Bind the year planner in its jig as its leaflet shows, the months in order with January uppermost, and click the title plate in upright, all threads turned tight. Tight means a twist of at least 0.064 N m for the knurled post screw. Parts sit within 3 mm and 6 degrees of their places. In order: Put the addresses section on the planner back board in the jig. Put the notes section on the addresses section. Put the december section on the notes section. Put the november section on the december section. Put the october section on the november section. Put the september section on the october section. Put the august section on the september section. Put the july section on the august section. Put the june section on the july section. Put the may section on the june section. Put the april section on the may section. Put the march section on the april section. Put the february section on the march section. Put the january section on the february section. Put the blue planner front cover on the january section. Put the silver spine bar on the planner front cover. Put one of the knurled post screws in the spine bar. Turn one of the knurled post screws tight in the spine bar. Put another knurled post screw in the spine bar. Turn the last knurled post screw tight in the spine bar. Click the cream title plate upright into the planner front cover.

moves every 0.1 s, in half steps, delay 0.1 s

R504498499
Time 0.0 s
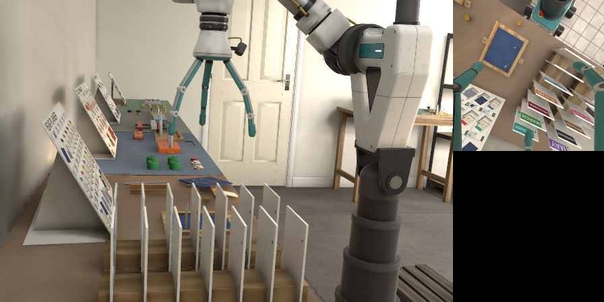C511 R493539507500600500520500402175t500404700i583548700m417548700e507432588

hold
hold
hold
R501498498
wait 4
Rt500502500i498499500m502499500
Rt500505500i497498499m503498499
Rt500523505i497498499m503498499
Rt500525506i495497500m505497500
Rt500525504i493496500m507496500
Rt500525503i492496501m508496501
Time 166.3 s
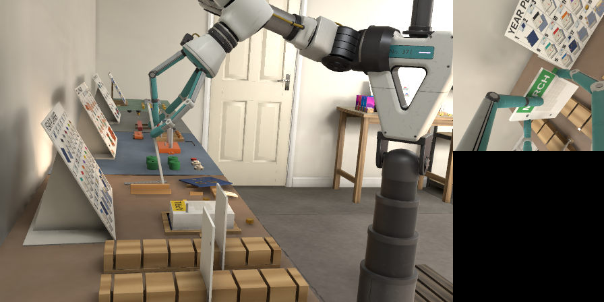C511 R461532487435575487574566515089t500523684i557530701m444530701e495461582

R504518561509500453500
R504520561509500453500
R505522563508500451500
R507526563510500451500
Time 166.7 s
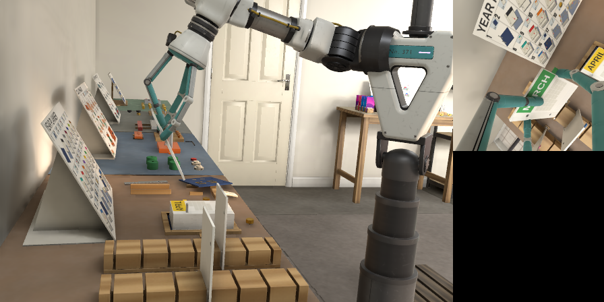C511 R463537498458590491588543518088t500523684i557530701m444530701e491465592

R506530561511500453500
R506538561511500453500
R508544560511500453500
R509552562511500453500
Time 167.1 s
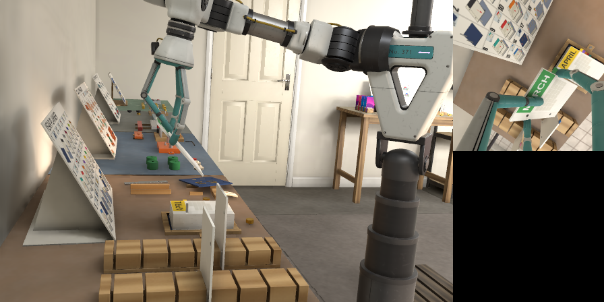C511 R465544508484599497597516520088t500523684i557530701m444530701e489471598

R510562560509500453500
R510572560508500451500
R511584557508500451500
R512594559511500453500
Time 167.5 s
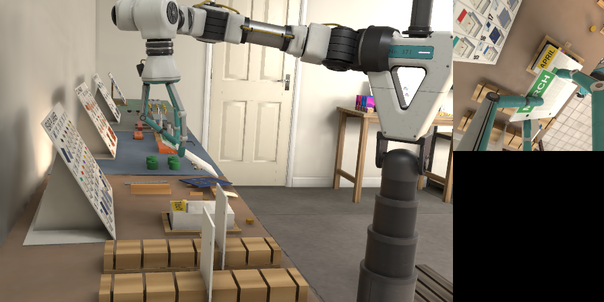C511 R468555518512599502597488520088t500523684i557530701m444530701e487479602

R513600557511500453500
R516602558511500453500e497568478
R517604555509500453500e502570472
R517604555508500458500
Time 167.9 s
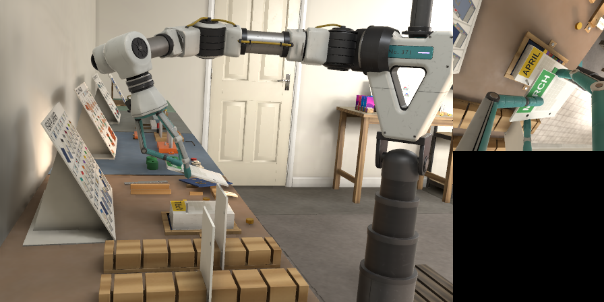C511 R472571528539592508590461519088t500523684i557530701m444530702e487489601

R515592541505500469500
R510576526505500482500
R508548512
R506522505501500498500
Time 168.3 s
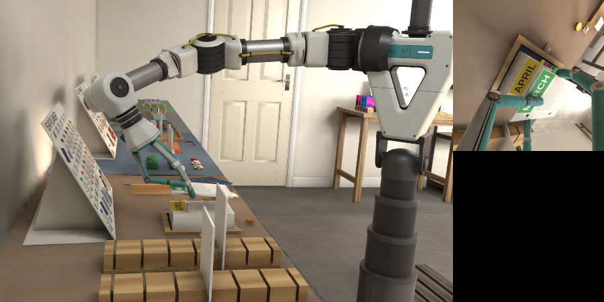C511 R474586535554583511582445517088t500523684i557530701m444529702e487499597

hold
hold
hold
R506506500
R509514501499500498500
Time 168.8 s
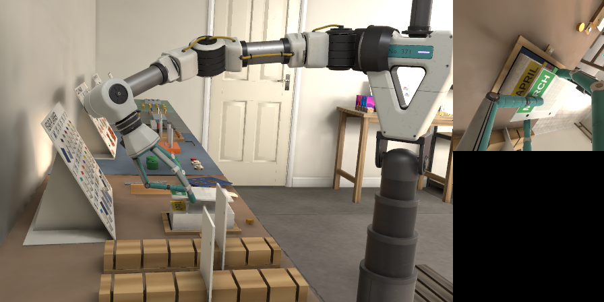C511 R475588535555583511581444517088t500523684i557530701m444529702e488501596

R509518501
R506514500
R504508501
hold
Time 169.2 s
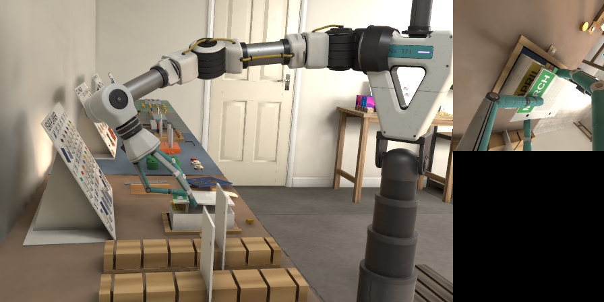C511 R475591535555582511581443517088t500523684i557530701m444529702e488503595

R503500503
hold
R501498502
R502498499
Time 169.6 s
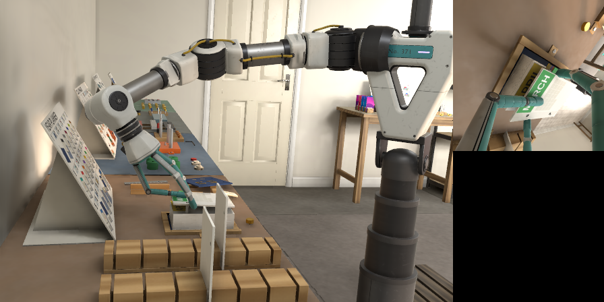C511 R475592535555583511581444517088t500523684i557530701m444529702e488503595

hold
R504498499
hold
R506498500
hold
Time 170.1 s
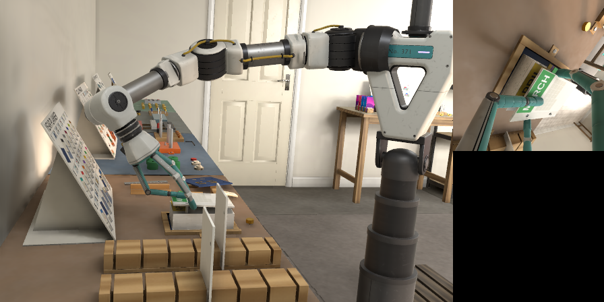C511 R475592535555583511581443517088t500523684i557530701m444530702e488504595

R507498502
R505500503
R503502503
hold
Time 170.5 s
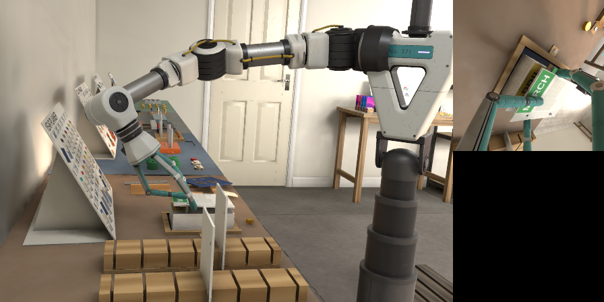C511 R476592535555583511581444517088t500523684i557530701m444529702e488504595

hold
hold
R504502501
R504506501
R504510501
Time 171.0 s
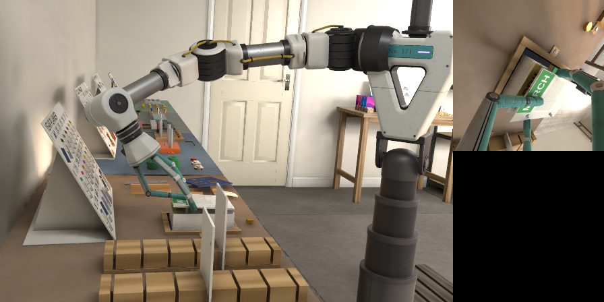C511 R476593535555583511581443517088t500524684i557530701m444529702e488504595

R504510501
hold
hold
hold
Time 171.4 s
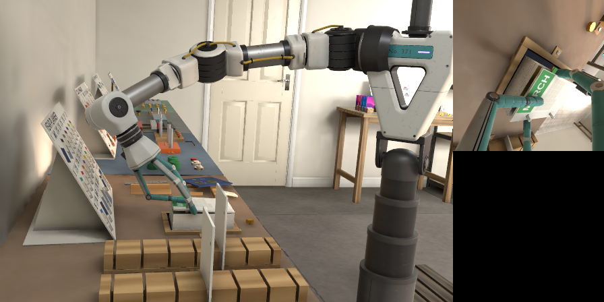C511 R476595535555582511581443517088t500524684i557530701m444529702e488505595

hold
Ri509505499m491505499
Ri511506498m489506498
hold
R502498501i507505499m493505499
Ri503504500m497504500
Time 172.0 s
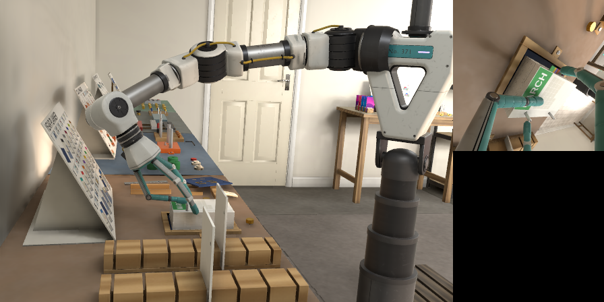C511 R476595535555582511581443517103t500523684i567535700m434535700e488505595

Ri500503500
Rm501502500
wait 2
R506450494499500509500
R508406485497500518500
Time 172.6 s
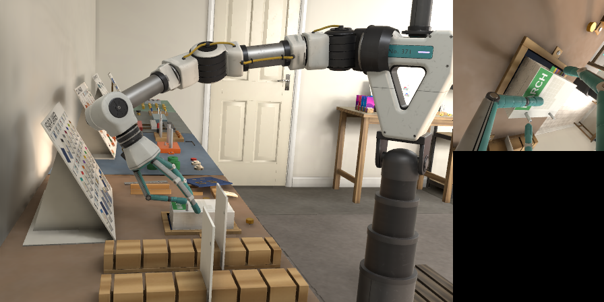C511 R476595535555582511581443517107t500523684i568539700m432539700e488505594

R513382473492500530500
R517390468491500540500
R519404461491500545500
R519412459489500547500e498438534
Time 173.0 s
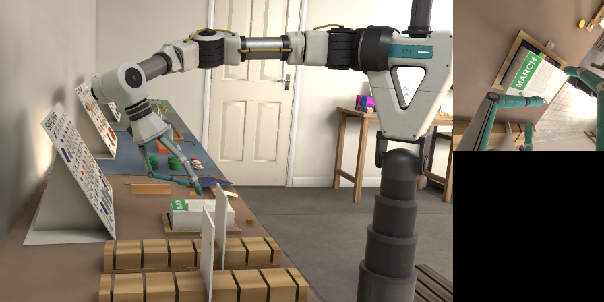C511 R476581531543590508588456519107t500523684i568539700m432539700e487495602

R521416458489500547500e499440523
R523420458490500549500
R525424453490500549500
R528430448490500549500
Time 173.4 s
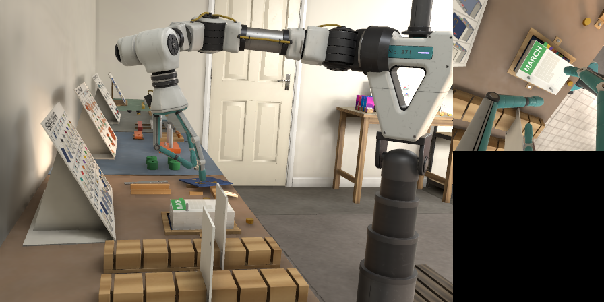C511 R477567524516599503596483520107t500523684i568539700m432539700e487484608

R531436436490500549500
R533444429490500549500
R538456413490500549500
R540468400489500547500
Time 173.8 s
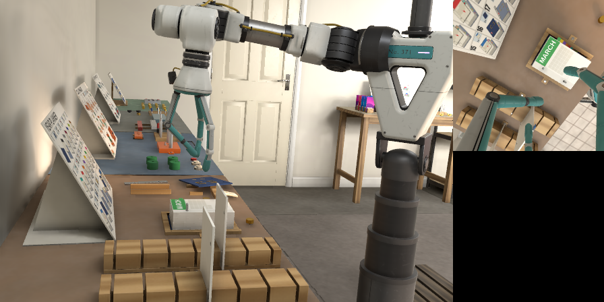C511 R479557514488599498597512520107t500523684i568539700m432539700e488476604

R546480385489500547500
R549488374488500550500e537464367
R551494367488500550500e550468351
R553498365488498550500
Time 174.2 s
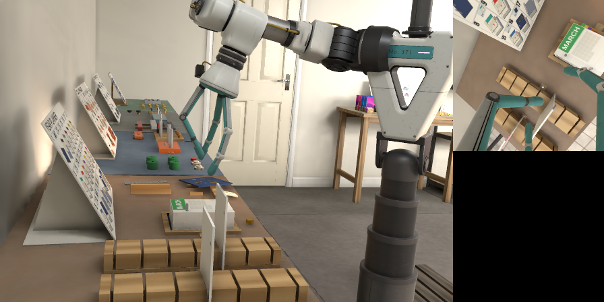C511 R484553495461592492590539519107t500523684i568539700m432539700e491470585

R553500365488498550500
R553502367488498550500
R553502367488500550500
R553506367488500550500
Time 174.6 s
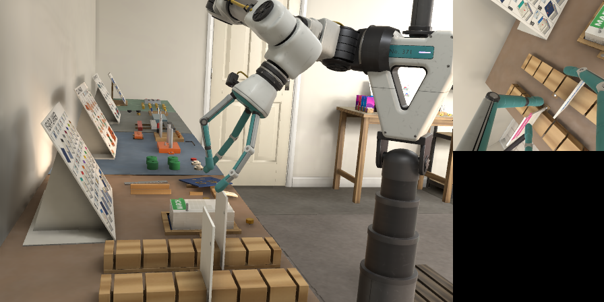C511 R490552472437577487575564516107t500523684i568539700m432539700e503467559

R551506365489500552500
R550508371490498549500
R538504411492498534500
R523500453
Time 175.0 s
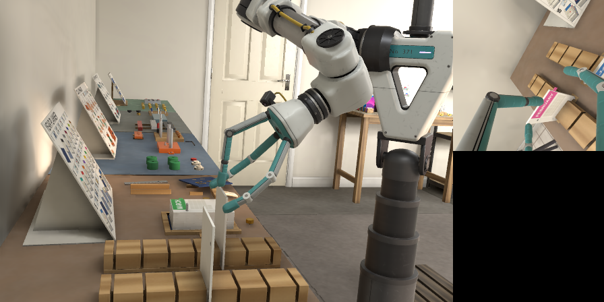C511 R497552449418555484554583512107t500523684i568539700m432539700e523473534

R507496488496500507500
hold
hold
hold
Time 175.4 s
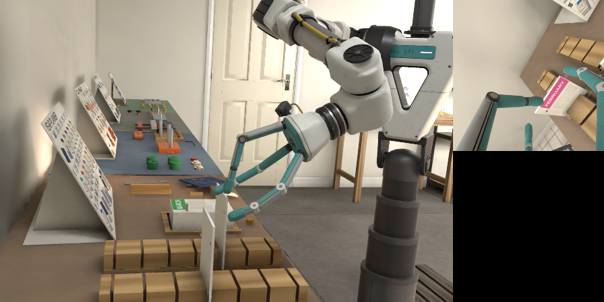C511 R499552443414548482547588510107t500523684i568539700m432539700e529476529

R500526500
R496554499
R489578499e509550487
R486580496
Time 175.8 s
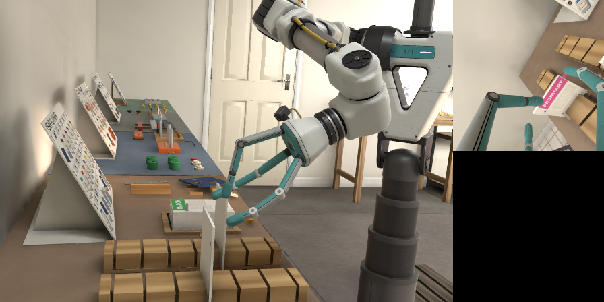C511 R498556443414548482547588510107t500523684i568539700m432539700e529478528

R480566496
R475546495
R480526498502498499500
hold
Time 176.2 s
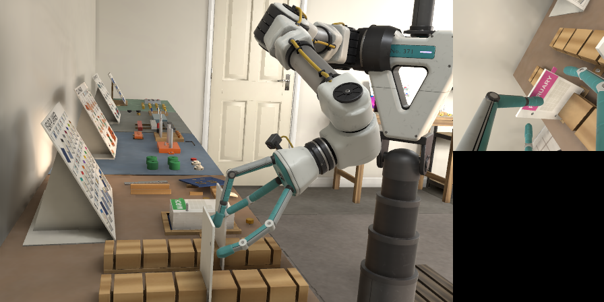C511 R495568442414548482547588510107t500523684i568539700m432539700e530485527

R498502501
hold
hold
Ri494497500m506496500
Ri489494502m510494502
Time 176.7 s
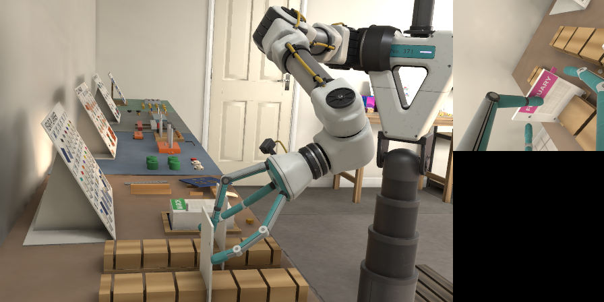C511 R493569442414549482547587511107t500523684i568539700m432539700e530487527

Ri489494502m510494502
Ri489494501m511494501
Ri489494501m511494501
Ri489494501m511494501
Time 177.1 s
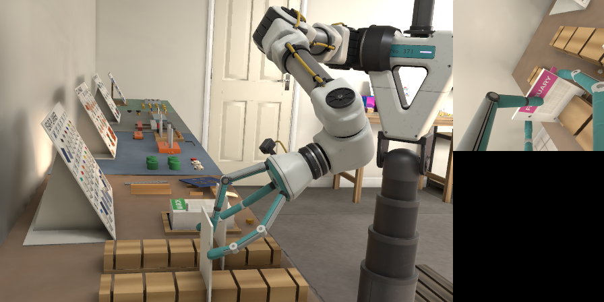C511 R493569442414549482547587511091t500523684i558533701m442533702e530487527

Ri488496501m511495501
Ri489498500m511497500
Rm511498500
Ri490499500
hold
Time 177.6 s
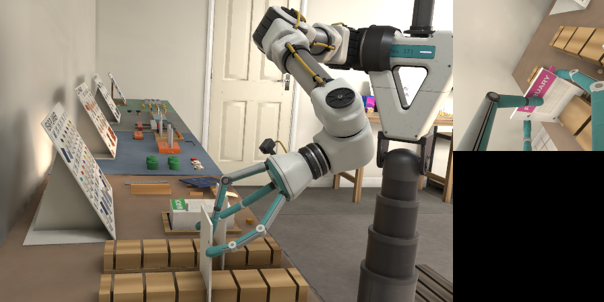C511 R493569442414549482547587511088t500523684i557530701m443530702e530487527

hold
R502468501
R502436501
R504394501
R504368501
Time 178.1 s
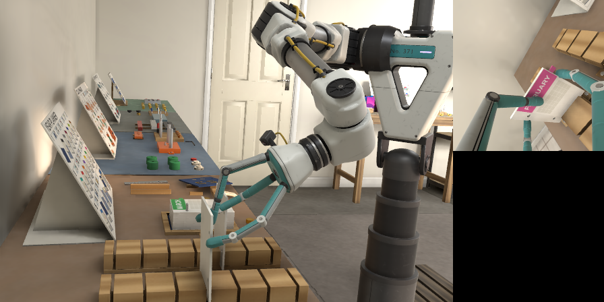C511 R493564442414548482547587511088t500523684i557530701m443530702e529484528

R504348501
R502342501
R498346515501502496500
R493360531503502489500e473416554
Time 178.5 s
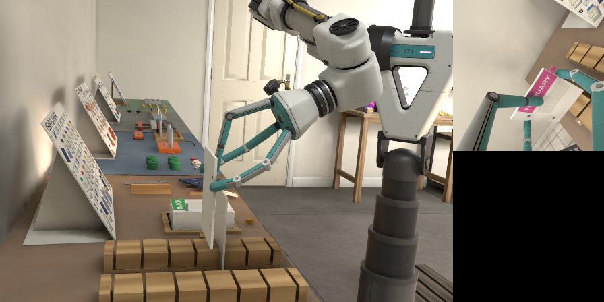C511 R493539442415549482547587511088t500523684i557530701m443530702e527470532

R481402562505502475500e446434575
R471450590508500464500e420454600
R463488612509500455500
R460506621511500453500
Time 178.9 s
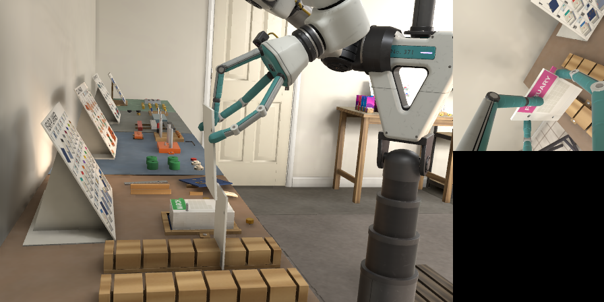C511 R490526453422561484560579513088t500523684i557530701m443530702e519458543

R462512622510502451500
R462516622510502451500
R464518620510502451500
R464520620510500451500
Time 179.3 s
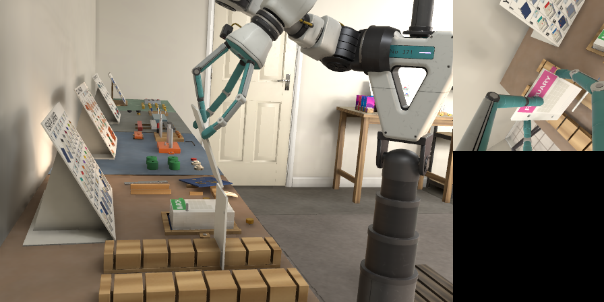C511 R484530473442581488579559517088t500523684i557530701m443530702e503458564

R464520622512500450500
R464522622512500450500
R466526619512500450500
R465532617511500453500
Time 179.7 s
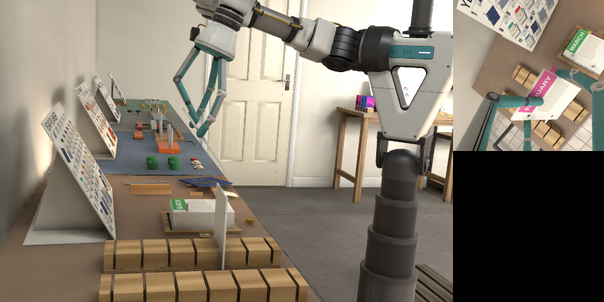C511 R480535494467594493592533520088t500523684i557530701m443530702e493465585

R468542608511500453500e477546589
R470554601510502451500
R475568587510502451500
R477584576510500451500
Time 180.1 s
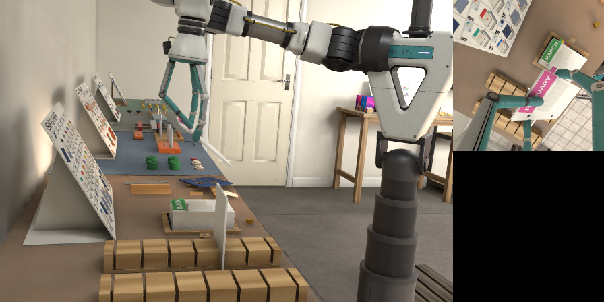C511 R476543512495600499598505520088t500523684i557530701m443530702e489472600

R481598567511500453500
R483608560511500453500
R486614557511500453500
R487618554511500453500
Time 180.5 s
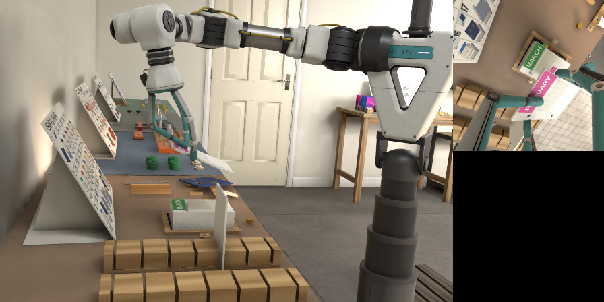C511 R474559524523597505595477520088t500524684i557530701m443530702e487482605

R489618554511500453500
R491616551509502455500
R495602537506502467500
R499584523
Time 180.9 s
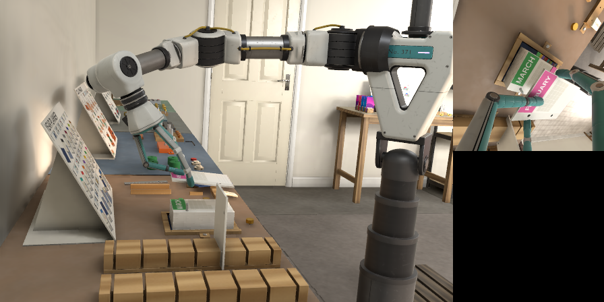C511 R473579533548587510585451518088t500524684i557530701m443530702e487495600

R504550511502500493500
R504524505
hold
hold
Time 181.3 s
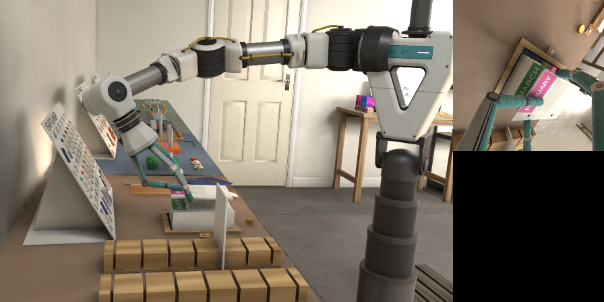C511 R473587535553584511582446517088t500524684i557530701m443530702e488502596

hold
hold
R509504501497498503500
R513512502494496506500
R511516503
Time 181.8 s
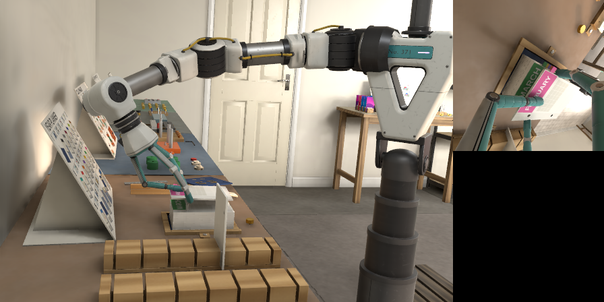C511 R473588535553584511583446517088t500524684i557530701m443530702e488502596

R509514501
R505508503
R505504503
R503500503
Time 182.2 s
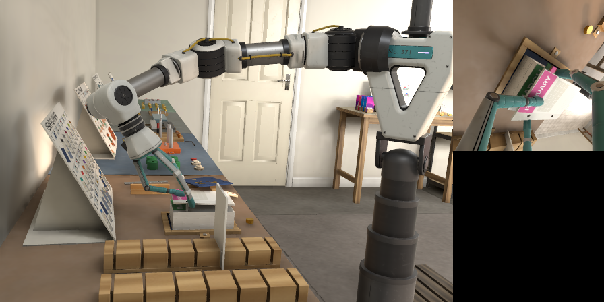C511 R474591535551586510583448520088t500524684i557530701m443530702e487503598

hold
R500498500
R502498499
hold
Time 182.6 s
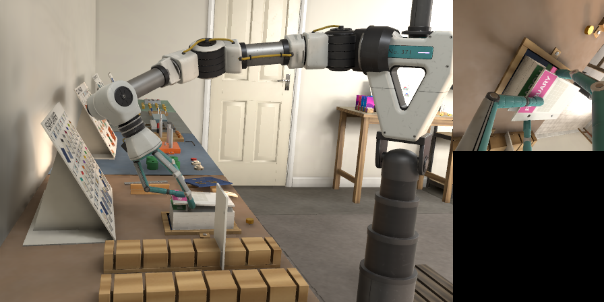C511 R474591535551586510583449520088t500524684i557530701m443530702e487503599

R504498499
R506498498
R506498500
hold
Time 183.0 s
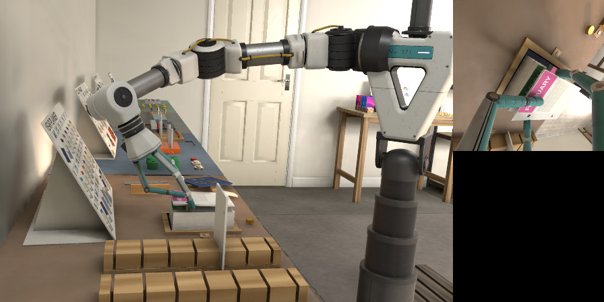C511 R474592535551586510583448520088t500524684i557530701m443530702e488503598

R506498505
R503500503e503500495
R503502503e502500493
hold
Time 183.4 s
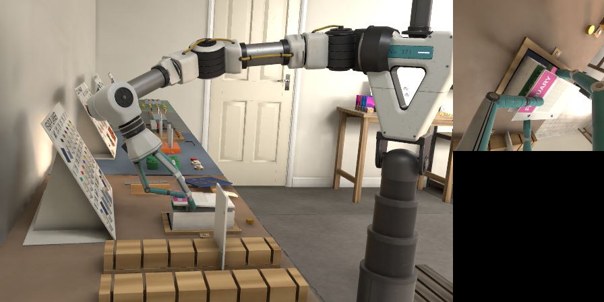C511 R474592535551586510583449520088t500524684i557530701m443530702e487503599

hold
hold
hold
R504504501
R504512501
